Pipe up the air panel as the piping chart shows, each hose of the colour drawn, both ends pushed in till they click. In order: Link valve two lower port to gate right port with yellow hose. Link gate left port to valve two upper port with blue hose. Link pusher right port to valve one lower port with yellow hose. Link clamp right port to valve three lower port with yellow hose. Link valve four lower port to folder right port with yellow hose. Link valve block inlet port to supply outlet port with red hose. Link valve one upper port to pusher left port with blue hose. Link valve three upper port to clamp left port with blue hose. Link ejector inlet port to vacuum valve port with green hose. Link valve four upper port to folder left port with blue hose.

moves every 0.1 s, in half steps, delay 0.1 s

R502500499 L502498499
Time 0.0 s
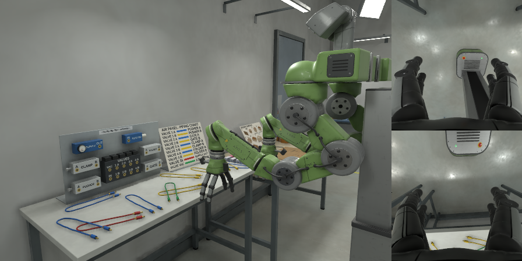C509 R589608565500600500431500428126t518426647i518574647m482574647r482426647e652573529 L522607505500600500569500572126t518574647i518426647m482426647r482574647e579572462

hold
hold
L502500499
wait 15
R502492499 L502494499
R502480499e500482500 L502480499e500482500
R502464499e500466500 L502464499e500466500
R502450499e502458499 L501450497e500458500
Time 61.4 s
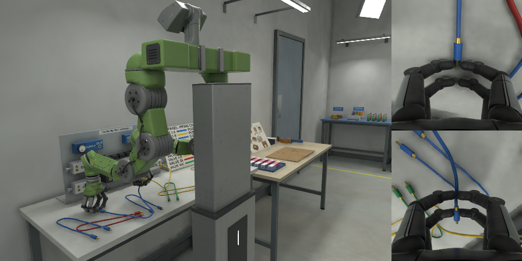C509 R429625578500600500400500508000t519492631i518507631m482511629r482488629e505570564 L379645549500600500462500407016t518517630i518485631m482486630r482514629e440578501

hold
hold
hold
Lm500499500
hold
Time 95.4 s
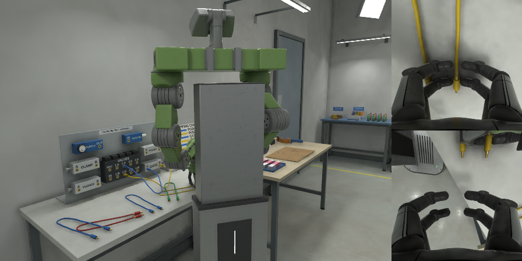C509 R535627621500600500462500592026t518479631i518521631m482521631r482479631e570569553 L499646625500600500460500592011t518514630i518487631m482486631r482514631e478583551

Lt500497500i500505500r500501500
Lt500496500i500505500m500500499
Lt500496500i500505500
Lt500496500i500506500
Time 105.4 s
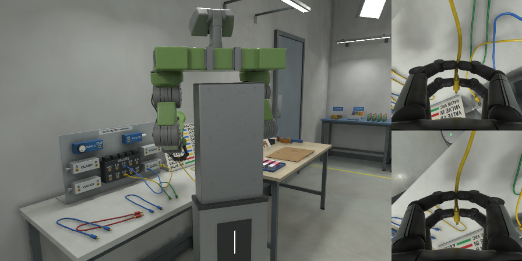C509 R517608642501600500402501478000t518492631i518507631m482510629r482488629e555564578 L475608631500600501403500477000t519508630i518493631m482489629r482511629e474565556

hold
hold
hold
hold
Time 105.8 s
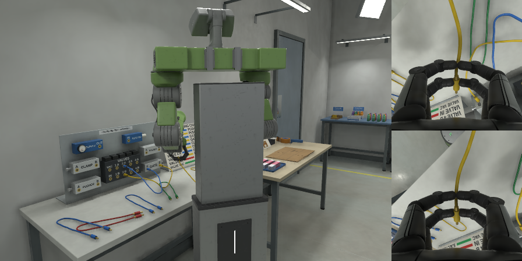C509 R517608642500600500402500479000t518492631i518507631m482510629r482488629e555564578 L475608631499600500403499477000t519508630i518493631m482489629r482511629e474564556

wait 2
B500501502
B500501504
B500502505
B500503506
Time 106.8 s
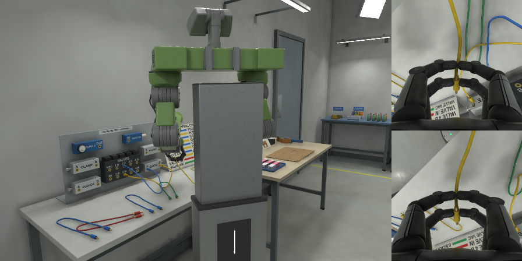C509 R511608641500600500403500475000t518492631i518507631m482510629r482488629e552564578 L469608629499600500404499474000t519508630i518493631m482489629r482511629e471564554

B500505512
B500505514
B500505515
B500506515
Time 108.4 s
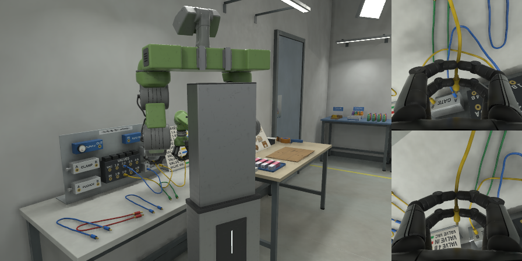C509 R479608634500600500409500458000t518492631i518507631m482510629r482488629e532564580 L441608614499600500410499456000t519508630i518493631m482489629r482511629e456564541

B501507516
B501506516
B500505515
B500505514
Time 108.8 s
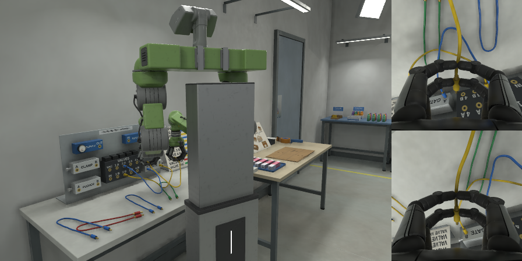C509 R471608630500600500412501453000t518492631i518507631m482510629r482488629e526564579 L434608609499600500412500452000t519508630i518493631m482489629r482511629e453564537

B500505513
B501505512
B500505511
B500504510
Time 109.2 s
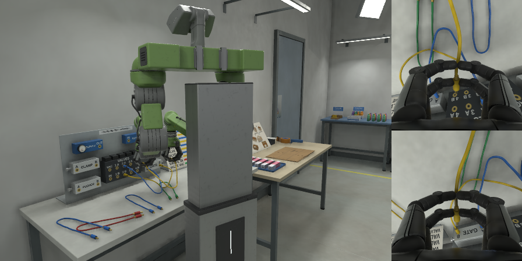C509 R464608628500600500414500450000t518492631i518507631m482510629r482488629e521564579 L428608605499600500414499448000t519508630i518493631m482489629r482511629e450564533

B500503509
B501503508
B500503506
B500502505
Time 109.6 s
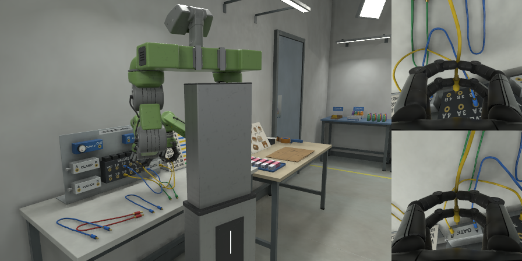C509 R461608626500600500415501448000t518492631i518507631m482510629r482488629e518564578 L425608602499600500416500446000t519508630i518493631m482489629r482511629e448564531

B500501503
B500500502
B500501504
B501506515
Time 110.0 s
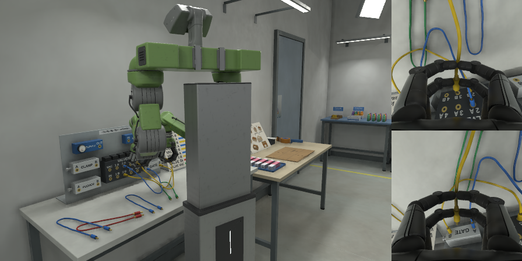C509 R460608625500600500415501447000t518492631i518507631m482510629r482488629e518564578 L424608602499600500416500446000t519508630i518493631m482489629r482511629e448564531

B501513531
B501519548
B500523559
B501524562
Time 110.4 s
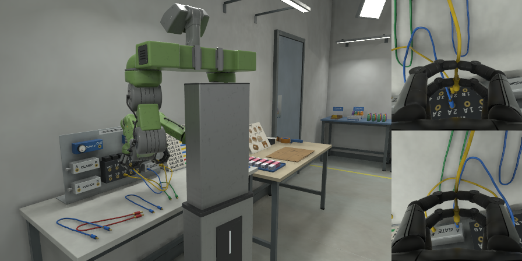C509 R444608617500600500421500438000t518492631i518507631m482510629r482488629e509564576 L411608590499600499422499437000t519508630i518493631m482489629r482511629e443564523

B501523558
B501518548
B500512531
B500505513
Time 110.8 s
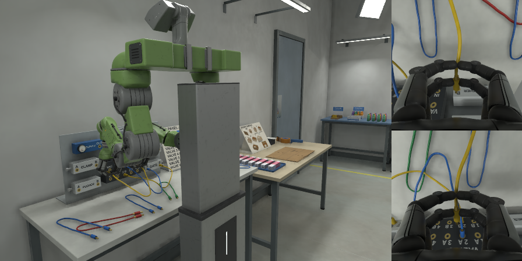C509 R420608599501600501433501426000t519492631i518507631m482510629r482488629e489564570 L392608566500600500434500425000t519508630i518493631m482489629r482511629e435564505

hold
hold
hold
hold
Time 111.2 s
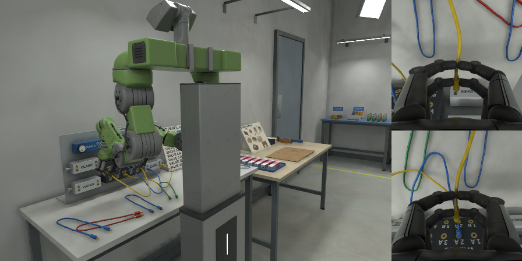C509 R421608600500600500433500426000t519492631i518507631m482510629r482488629e489564569 L393608567499600500434499425000t519508630i518493631m482489629r482511629e435564505

hold
hold
hold
hold
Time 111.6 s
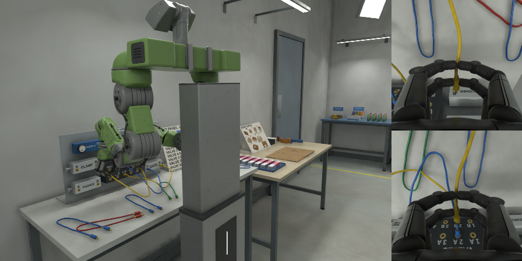C509 R420608599500600500433501426000t519492631i518507631m482510629r482488629e489564569 L392608566500600500434500425000t519508630i518493631m482489629r482511629e435564505

hold
hold
hold
hold
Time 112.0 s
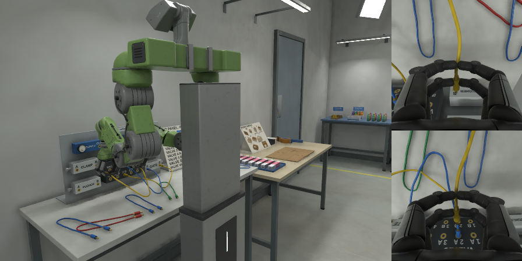C509 R420608599500600500433500426000t519492631i518507631m482510629r482488629e489564569 L392608567499600500434499425000t519507629i518493631m482489629r482511629e434564505

hold
hold
hold
R488518499 L492516511
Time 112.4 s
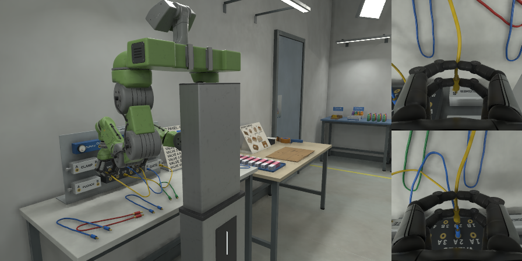C509 R420608599500600500433501426000t519492631i518507631m482510629r482488629e489564569 L392608567499600500434499425000t519507629i518493631m482489629r482511629e435564505

R473538500 L479538526501500502500
R460554500501500502500 L467558538504498503500
R458558500 L459570544
R473540500 L463566538504498503500
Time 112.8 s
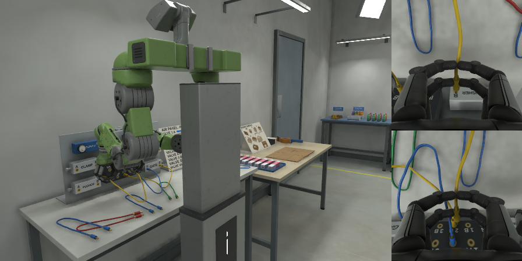C509 R414617599500600500433500426000t519492631i518507631m482510629r482488629e485567571 L387617573499600501434500425000t519507629i518493631m482489629r482511629e432567509

R490514498 L470554530
L482538518
L489524510
L495512504
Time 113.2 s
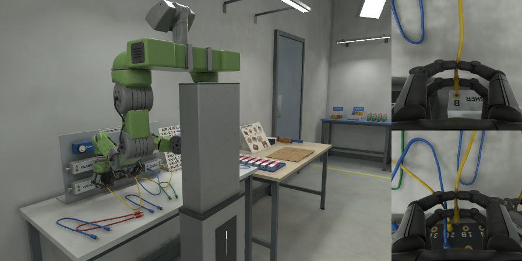C509 R411620599500600501433500426000t519492631i518507631m482510629r482488629e483569571 L381628579498600501435500424000t519507629i518493631m482489629r482511629e427570515

hold
hold
hold
hold
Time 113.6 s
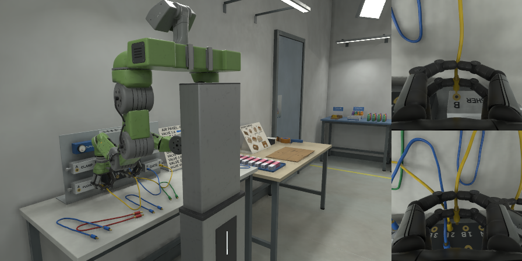C509 R411620599500600501433500426000t519492631i518507631m482510629r482488629e483569571 L380629579498600502435500424000t519507629i518493631m482489629r482511629e426571515

hold
L495498503
L486498509
L486498511501500502500
L489498510
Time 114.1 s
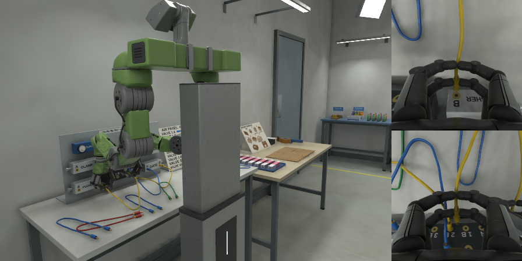C509 R411620599499600501433500426000t519492631i518507631m482510629r482488629e483569571 L378629581498600502435500424000t519507629i518493631m482489629r482511629e425570517

L492498506502500504500
L493496503504500503500
L494496505
L490496507501500502500
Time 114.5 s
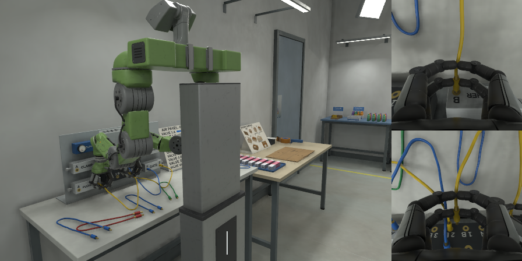C509 R412620599499600501433500426000t519492631i518507631m482510629r482488629e483569571 L377629582496600503435500424000t519507629i518493631m482489629r482511629e425570517

L486496511501500502500
L485494514
L480488519
L475488521
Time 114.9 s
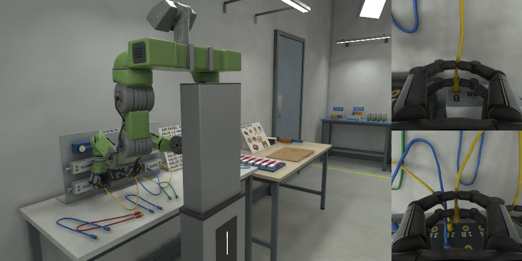C509 R412620599499600501433500426000t519492631i518507631m482510629r482488629e483569571 L376629583496600503434499425000t519507629i518493631m482489629r482511629e424570518

L479490517
hold
hold
L483492515
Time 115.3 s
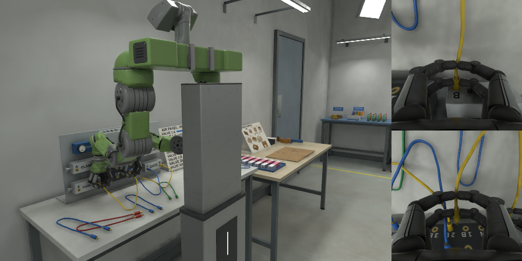C509 R412620599499600501433500426000t519492631i518507631m482510629r482488629e483569571 L375629583496600503434499425000t519507629i518493631m482489629r482511629e422569520

L491494509
L496498502
L498498501
hold
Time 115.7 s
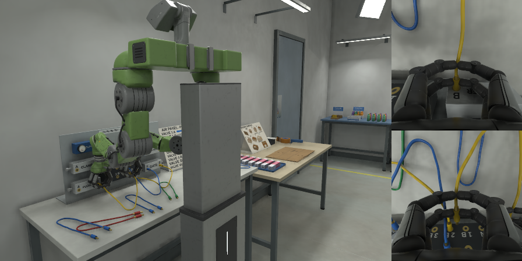C509 R411620599500600501433500426000t519492631i518507631m482510629r482488629e483569571 L375629583495600504434500424000t519507629i518493631m482489629r482511629e423569519

hold
hold
hold
L496498502
L498498501
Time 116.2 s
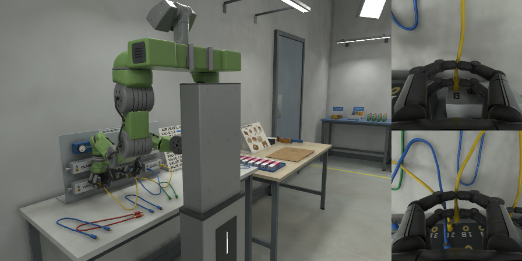C509 R411620599499600501433500426000t519492631i518507631m482510629r482488629e483569571 L375629583495600504435500424000t519507629i518493631m482489629r482511629e423569519

Lt500481486i500530473m500529478
Lt500487490i500523481m500523485r500478485
Lt500499498i500506494m500508496r500492496
Lt500507501i500492499m500497501r500504501
Lt500508501i500490499m500495501r500505501
Lt500509502i500489500m500495501r500505501
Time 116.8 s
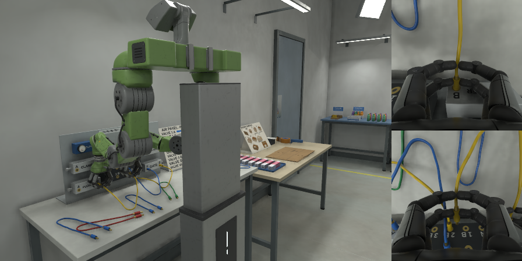C509 R412620599499600501433500426000t519492631i518507631m482510629r482488629e483569571 L375628583495600504435500424003t519511629i518491630m482487630r482513630e423569519

Lt500505501i500492501m500496501r500504501
Lt500501501i500498501m500499501r500501501
Lt500499500
Li500502500m500501500r500499500
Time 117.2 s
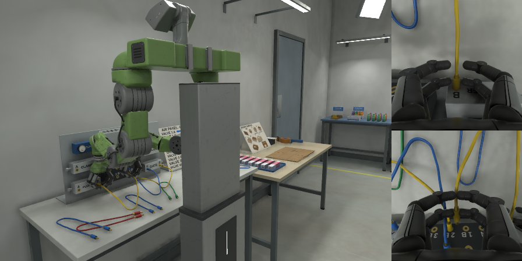C509 R411620600500600501433500426000t519492631i518507631m482510629r482488629e483569571 L375629584495600503435500424019t519517631i518482631m482483631r482517631e423569519

hold
hold
R499498498 L504498498
R494492496 L506490495
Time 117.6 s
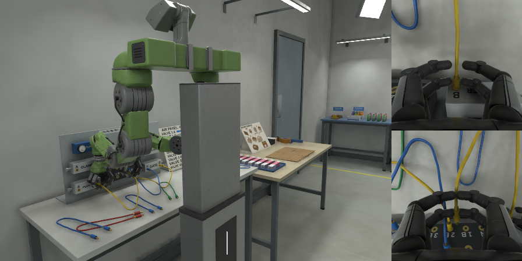C509 R411620599500600501433500426000t519492631i518507631m482510629r482488629e483569571 L375629583495600504435500424016t519516630i518484631m482484631r482516631e423569519

R486480494 L509480491
R469460491 L514468482
R456450488501500497500 L517458472t500503500i500497500m500497500r500503500
R463472487509500491500 L504454449499500498500t500505500i500495500m500495500r500505500
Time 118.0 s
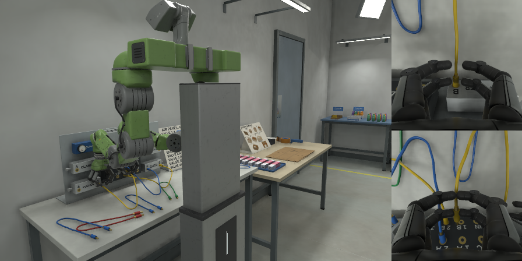C509 R406614598500600501433500426000t519492631i518507631m482510629r482488629e480566571 L377624581495600504435500424016t519516630i518484631m482484631r482516631e425569517

R477506489517500485500 L487452428498500496500
R490524494523500480500 L476450414496500495500
R497526495525500479500 L471450409
R500522496527500478500 L470450410496498495500
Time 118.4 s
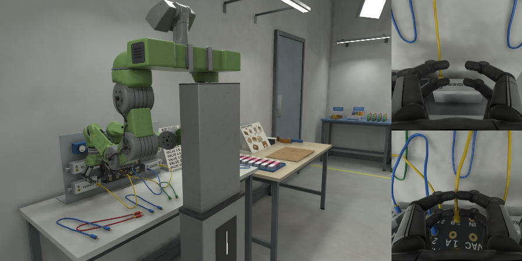C509 R402616597512598514434518428000t519492631i518507631m482510629r482488629e470562570 L375613566497600503435500424026t519521630i518479631m482479631r482521631e427568509

R501518497527500478500 L471452412
R500516500525498479500 L472458425496500497500
R499518503520498481500t500522481 L480466441496500497500
R498524514514500489500 L491480467
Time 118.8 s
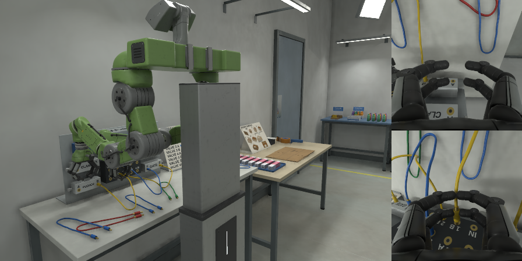C509 R402621597529590533440544433000t519492631i518507631m482510629r482488629e460560566 L368603548499600502435501424026t519521630i518479631m482479631r482521631e427563501

R497530526506500495500 L498492487497500499500
R498530528502500499500i500468471
R497522521 L503498501
R501510511
